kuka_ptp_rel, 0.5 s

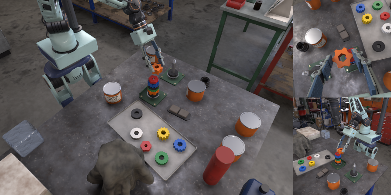R joints 28 33 70 114 -75 49 -96, 554 192 196, 54 -1 -84, -1 -100 0, 56. Torso joints 435. Base. Camera 1063 -385 851, -46 46 -76, 71 70 -1

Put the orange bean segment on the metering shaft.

PTP_REL {A1 -19.39, A2 7.50, A3 -4.44, A4 -9.36, A5 -3.66, A6 7.11, A7 3.17}
GRIP(47.4)
SET_torso({t1 -1.4})
